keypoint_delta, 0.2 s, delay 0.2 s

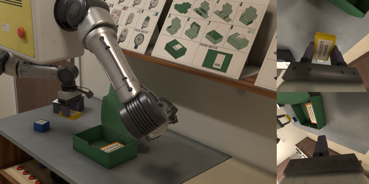R 11 679 1427, -45 77 46, 53 64 -56, 0. L -294 729 1777, 0 100 1, -54 0 -84, 48. Base. Camera 855, 0 34 94, 100 -1 0

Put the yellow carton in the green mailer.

R500500500498497502502503497 L565502420500500513501500488
